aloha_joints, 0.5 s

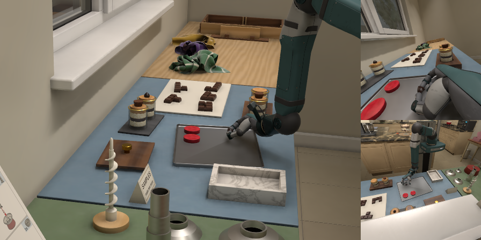R joints 59 68 110 -63 65, 393 -485 798, 78 -25 -58, -26 -96 5, 7, tips 18 31 106, 18 61 108, 6 44 67. Torso joints 681. Camera 643 1232 1439, -6 -94 -33, -100 5 4
[1.033, 1.195, 1.919, -1.099, 1.126, 0.07, 0.018, 0.031, 0.106, 0.018, 0.061, 0.108, 0.006, 0.044, 0.067, 0.681]

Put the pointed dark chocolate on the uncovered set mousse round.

[1.033, 1.256, 1.889, -1.196, 1.193, 0.05, 0.018, 0.032, 0.105, 0.018, 0.059, 0.107, 0.006, 0.044, 0.067, 0.681]
